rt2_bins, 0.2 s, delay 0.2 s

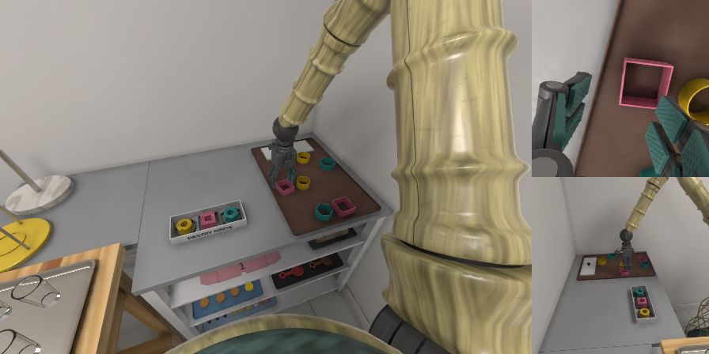R 666 -345 924, -2 1 -100, -8 -100 -1, 69. Base. Head -24 41. Camera 127 -35 1478, 69 -31 -66, -41 -91 0

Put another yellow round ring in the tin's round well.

0 131 95 126 128 128 128 98 128 128 128 128 128
